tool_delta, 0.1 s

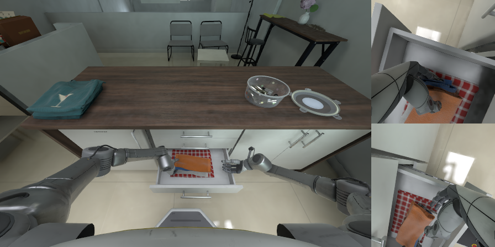R 263 818 350, -91 31 28, 30 95 -9, 52, tips 13 17 134, 25 85 135, 6 85 135, -11 85 131. L -74 898 387, 46 59 66, 34 -81 49, 45, tips 14 -20 134, 24 -82 135, 6 -82 136, -11 -82 131. Base. Head 0 49. Camera 1379, 0 75 66, 100 0 0

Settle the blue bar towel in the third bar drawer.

R500500500500500500499t500499500i500501501 L505496495502504497500t500500500i500500500m500500500r500500500 B500500500 E500500
